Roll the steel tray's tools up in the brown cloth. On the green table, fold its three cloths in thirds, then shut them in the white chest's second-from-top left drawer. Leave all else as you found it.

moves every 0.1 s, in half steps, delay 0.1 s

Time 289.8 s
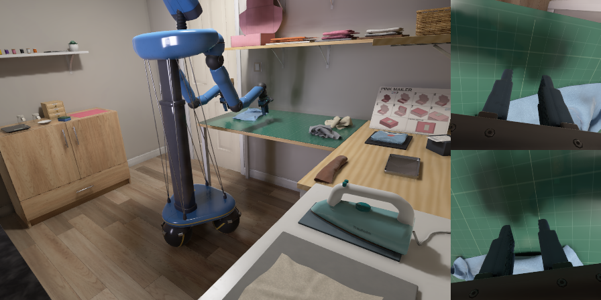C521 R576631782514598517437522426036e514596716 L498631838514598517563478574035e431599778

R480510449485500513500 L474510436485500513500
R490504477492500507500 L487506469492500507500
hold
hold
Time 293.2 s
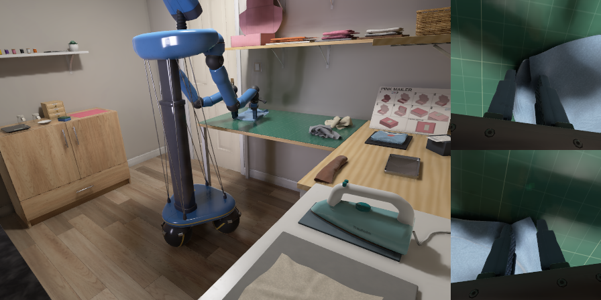C521 R556639788501600504475504403030e510595721 L514639805503600503567496574028e441596771

R499520498497494500500 L494520500498506501500
R499518498 L493518498498506501500
R500512500498498501500 L496512498
L499504498500502500500
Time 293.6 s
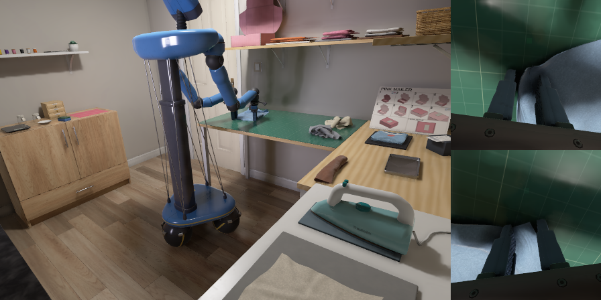C521 R555643788501600502478502402030e510595721 L513643805502600501571498571028e441597771

hold
hold
R500504500500500500493 L499504498498500501493
hold
hold
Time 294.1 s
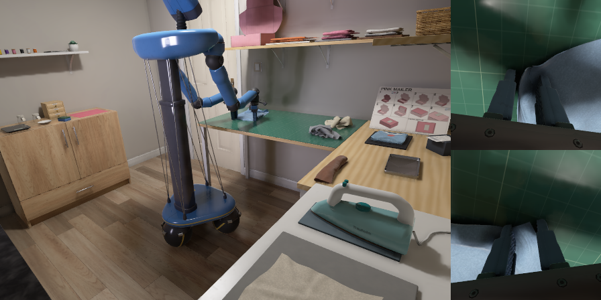C521 R556643788501600502479502402030e510594722 L513643805502600502571498570028e441597771

R500504500498500501504
hold
hold
R500504497499500498492 L497506500498500501492
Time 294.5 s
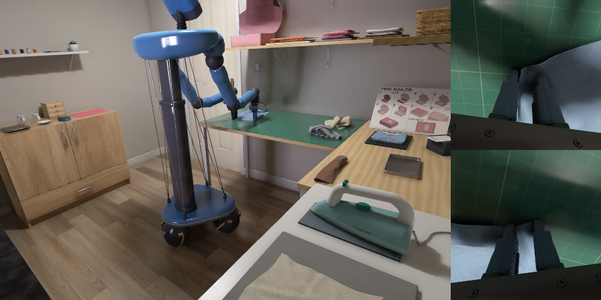C521 R556643788500600502479502402024e510594722 L513643805502600502571498570022e441597771

hold
hold
hold
R499504498
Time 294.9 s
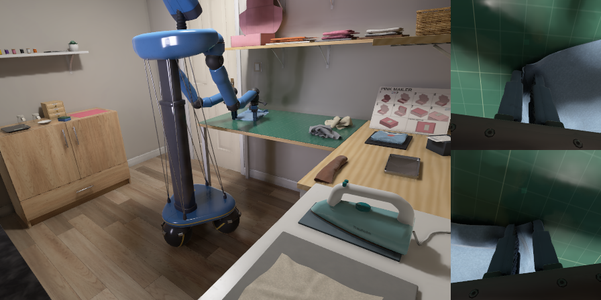C521 R556643788501600502479502402015e510594722 L514643805502600502571498570014e441597771

hold
R499504498498500501494 L497506497498500501494
hold
hold
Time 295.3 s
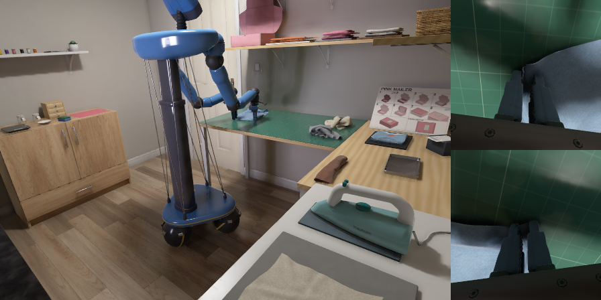C521 R556643788501600502479502402012e510594722 L514643805502600502572497570010e441597771

hold
R499504498500500500494
R499504498500500500494
R499504498498500501495
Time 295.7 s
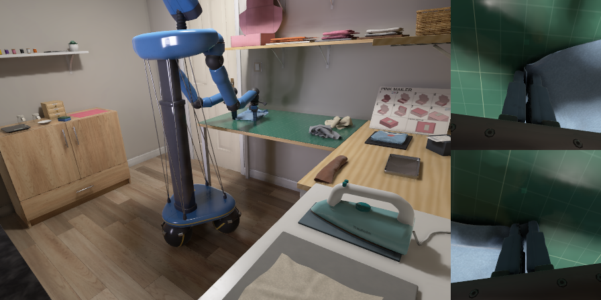C521 R556643788501600502479502402010e510594722 L514643805502600501571498570009e441597771

R499504498498500501495
R499504498500500500495
hold
hold
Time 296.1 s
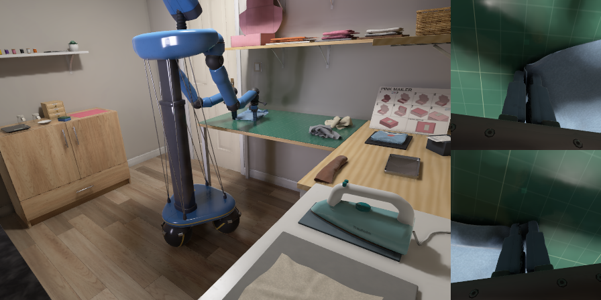C521 R556643788501600502479502402009e510594722 L514643805502600501571498570009e441597771

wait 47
R499494498501502502500 L496496498502500499500
R497482497503504500500 L496484498503500497500
R499478496504504499500 L498476501503500497495
R500476497507504499500 L500472500503500497500
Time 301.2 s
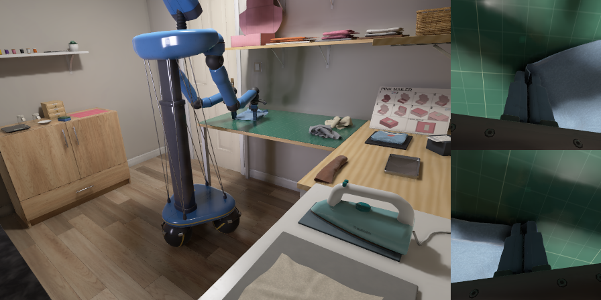C521 R555641788501600503478503403005e510595721 L513642805503600503571496570006e440597771

R499474498507504499500 L500474500505500496500
R499474498504504499500 L500474500505500496500
R499474498504504499500 L498474501505500496500
R499476498504504499500 L498476501
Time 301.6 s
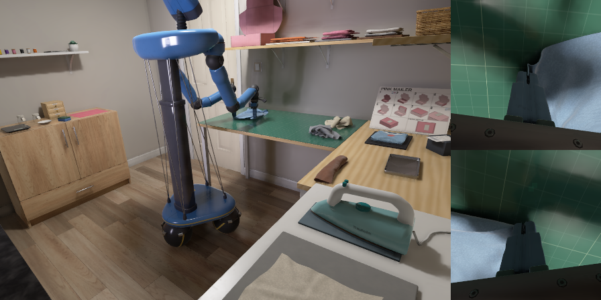C521 R555635787502600508474508404003e509596719 L513635805506600506571491570002e439598770

R499486498 L499486498502500499500
L500494500
hold
hold
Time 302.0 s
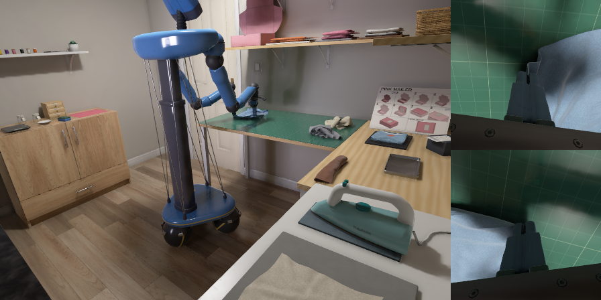C521 R555632787503600509473510404003e509596719 L513632805507599507571490569002e439598770

hold
hold
R499496498 L500498500
R499488498e499492498 L500488500e500492500
R500474500e499478498 L500474500e499478498
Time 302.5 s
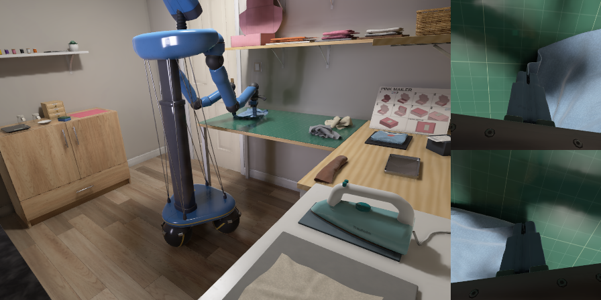C521 R555631787503600509473510404003e509595719 L513631805507599507571490569002e439597770

R500462500e500464500 L500462500e499466498
R500452500e500460500 L499454498e500460500
R500450500e500460500 L499450498e500460500
R500456500e500460500 L500456500e500460500
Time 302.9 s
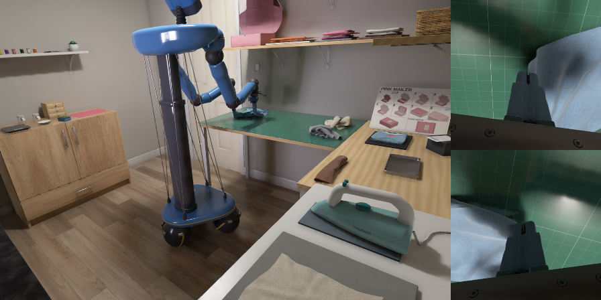C521 R555621787503599510473510404003e509587719 L513622805507599507571490569002e439589770

R500462500e499460498 L500460500e500460500
R500462500e499460498 L500462500e497460500
R499460498e499460498 L500460500e497460500
R499458498e499460498 L500458500e500460500
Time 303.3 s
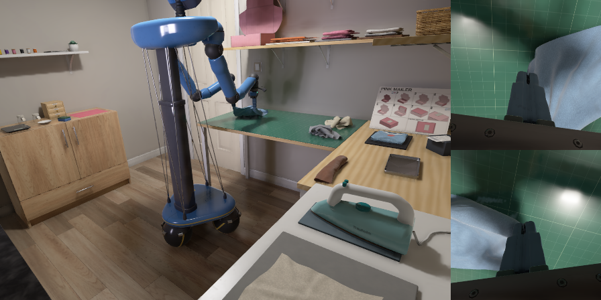C521 R555614787503600509473510404003e509580719 L513614805507599507571490569002e439582770

R499458498e499460498 L500458500e500460500
R500460500e499460498 L500460500e497460500
R500460500e499460498 L500460500e497460500
R500458500e499460498 L500460500e497460500
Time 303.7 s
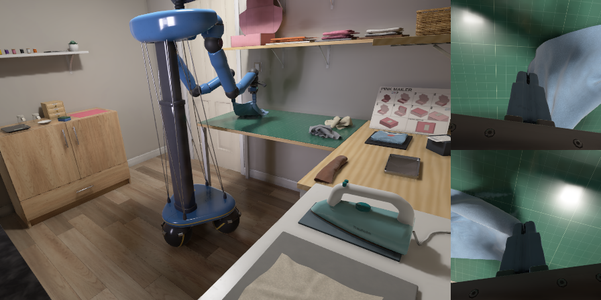C521 R555603787503600509473510404003e509569719 L513604805507599507571490569002e439571770

R498462501e499460498 L500462500e497462500
R498472501e497462497 L499472498e496462498
R500486500e496476495 L499486498e496476498
hold
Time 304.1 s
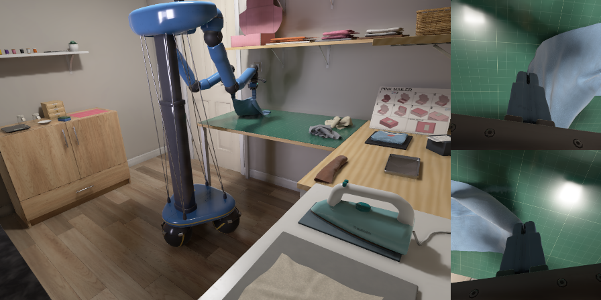C521 R555597787503600509473510404003e509562719 L513598805507599507571490569002e439564770

hold
hold
hold
hold
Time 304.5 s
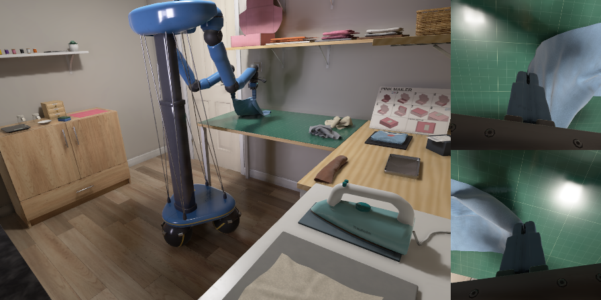C521 R555598787503600509473510404003e509561719 L513598805507599507571490569002e439563770

R497494500502500499500 L498494501500498497500
R494476502510508494500 L497476508508498491500
R490458503521518490500 L496458517517496486500
R487448503524522488500 L493448519520496483500
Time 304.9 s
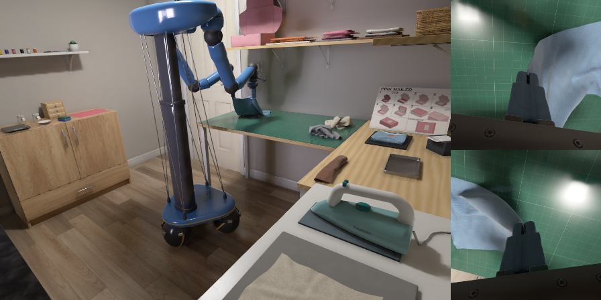C521 R555594788507599515469516406003e508562718 L512594807511599511570484570002e438564770

R487446503524522488500 L493446519520496483500
R488448505524522488500 L493448519520496483500
R488450505524522488500 L494448521520494480500
R491448505524522488500 L495448522520494480500
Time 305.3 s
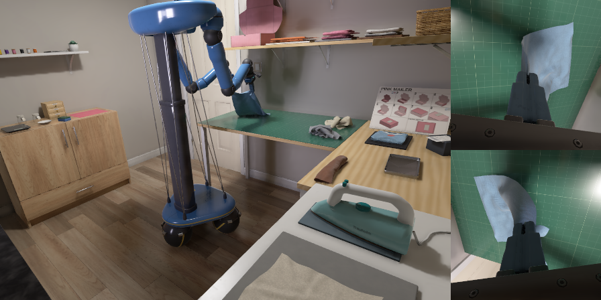C521 R552583789520593530457536417003e503566712 L511583811524593526564464568002e433566768

R490448503524522488500 L495448522520496483500
R488446505524522488500 L494446521520496483500
R488442505524520488500 L491444521520496483500
R488438508522512486500 L491438521521498482500
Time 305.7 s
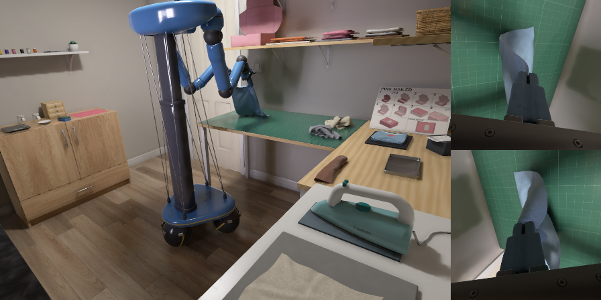C521 R549571790534584542448554434003e498568708 L510571816535584541555446564002e430567766

R489436509523504483500 L491434521523498480500
R489432512523500480500 L491432521523500480500
R486428512523500480500 L493430519523500480500
R488428510523500480500 L493428519523500480500
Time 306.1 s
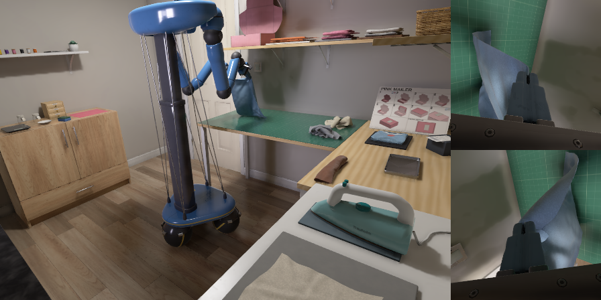C521 R546554792548568556456573448003e494569707 L508554821548568555544427552002e426568765

R488428510523500480500 L493426519523500480500
R486428512523500480500 L490426519524500479500
R486428512523500480500 L490428519524500479500
R485426510523500480500 L490428519523498480500
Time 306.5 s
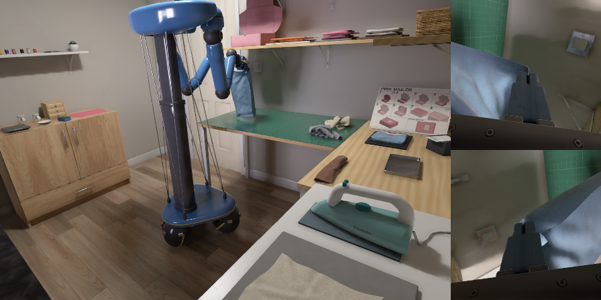C521 R543538795556550566468587462003e492569707 L506538825557550566532413538002e424569764

R487430509523500480500 L492432518521498482500
R494458505514500488500 L495456510515500490500
R498488501505500496500
R500498500
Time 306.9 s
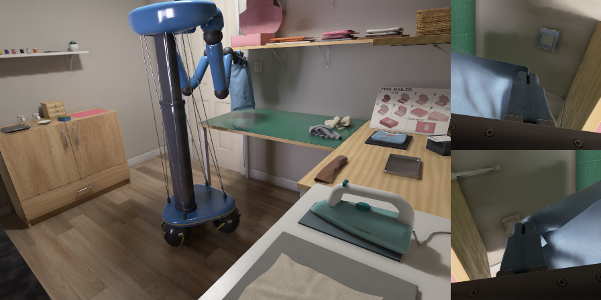C521 R542529796560538570476593471003e491569707 L505529828560538570525407528002e424569764

hold
hold
L498500501
hold
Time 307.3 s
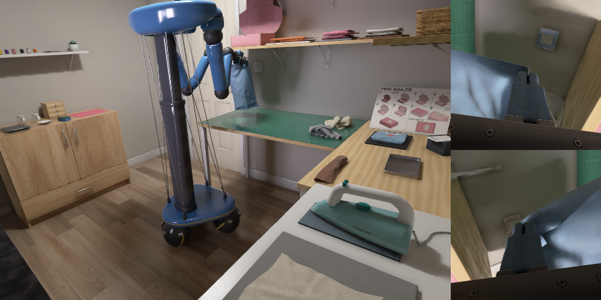C521 R542529796560537570476593471003e491569707 L505529828560538570525407528002e424569764

hold
hold
hold
hold
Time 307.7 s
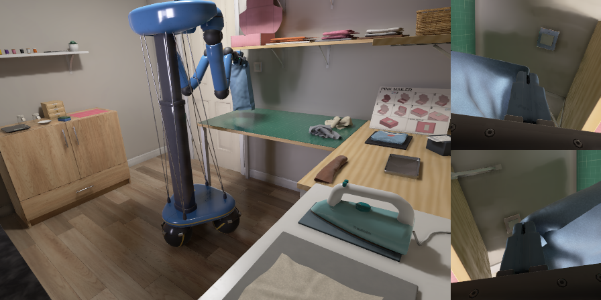C521 R542529796560538570476593471003e491569707 L505529828560538570525407528002e424569764

hold
hold
hold
hold
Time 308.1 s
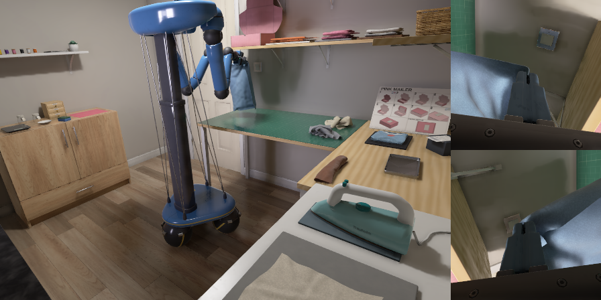C521 R542529796560538570476593471003e491569707 L505529828560538570525407529002e424569764

hold
hold
hold
hold
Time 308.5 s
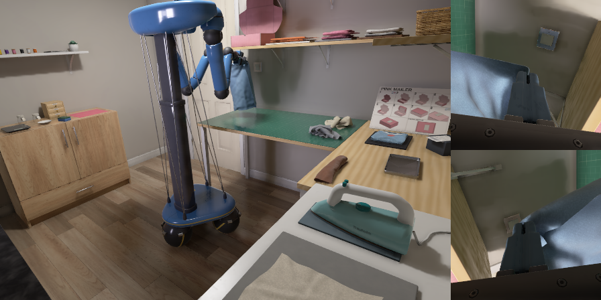C521 R542529796560538570476593471003e491569707 L505529828560538570525407529002e424569764

hold
hold
hold
hold
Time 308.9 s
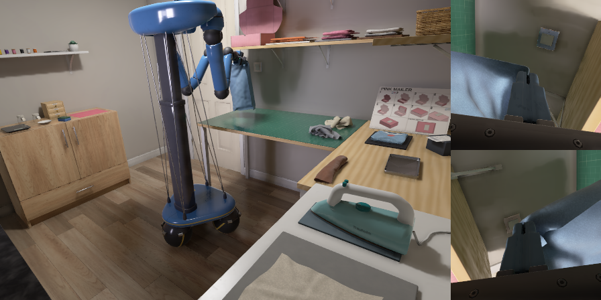C521 R542529796560538570476593471003e491569707 L505529828560538570525407529002e424569764

hold
hold
hold
hold
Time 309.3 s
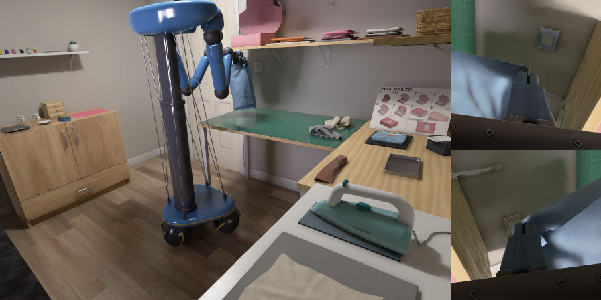C521 R542529796560538570476593471003e491569707 L505529828560538570525407529002e424569764

hold
hold
hold
hold
